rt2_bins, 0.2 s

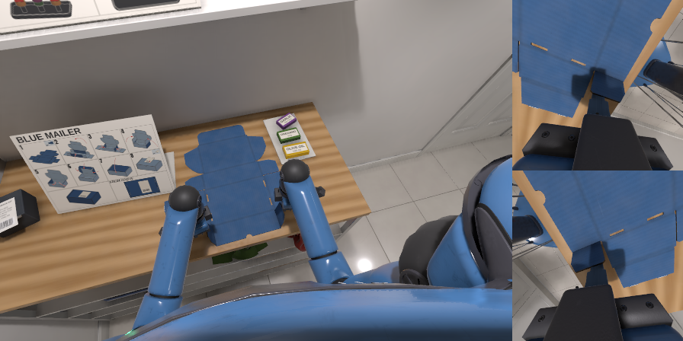R 400 -203 63, 0 0 -100, 98 -19 0, 0. L 395 89 62, 0 1 -100, -97 -22 0, 0. Base. Camera 96 -17 861, 50 -13 -85, -25 -97 0

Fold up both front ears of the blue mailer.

0 127 144 121 128 128 128 255 128 121 115 128 128 128 255 128 128 128
